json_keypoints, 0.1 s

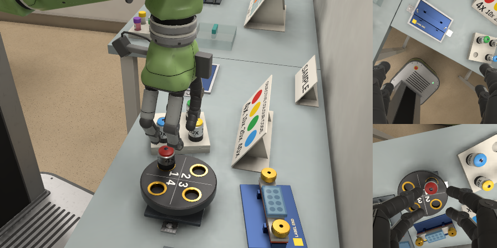R 582 -62 121, 0 0 -100, -14 99 0, 33, tips 19 -25 146, 18 25 147, -18 25 146, -18 -25 146. L 326 199 222, 22 0 -98, 69 -71 15, 126, tips 18 74 147, 18 -74 147, -18 -74 147, -18 74 147. Camera 827 -467 481, -39 70 -60, 87 49 2
{"right": {"points": [582.9, -62.2, 241.0, 586.1, -88.7, 121.0, 578.9, -35.8, 121.0], "thumb": [18.6, -24.7, 146.3], "index": [18.4, 24.7, 146.7], "middle": [-18.4, 24.6, 146.5], "ring": [-18.4, -24.6, 146.2]}, "left": {"points": [300.3, 199.1, 339.1, 376.4, 147.3, 233.0, 276.0, 251.2, 210.9], "thumb": [18.4, 74.0, 146.6], "index": [18.4, -74.1, 146.5], "middle": [-18.4, -74.1, 146.5], "ring": [-18.4, 74.1, 146.5]}}

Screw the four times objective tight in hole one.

{"right": {"points": [584.3, -59.6, 220.2, 598.9, -82.3, 100.3, 570.1, -37.6, 100.1], "thumb": [18.6, -24.6, 146.2], "index": [18.4, 25.2, 146.4], "middle": [-18.4, 24.5, 146.5], "ring": [-18.4, -24.5, 146.2]}, "left": {"points": [300.0, 198.8, 339.2, 376.1, 147.0, 233.1, 275.8, 250.9, 211.0]}}
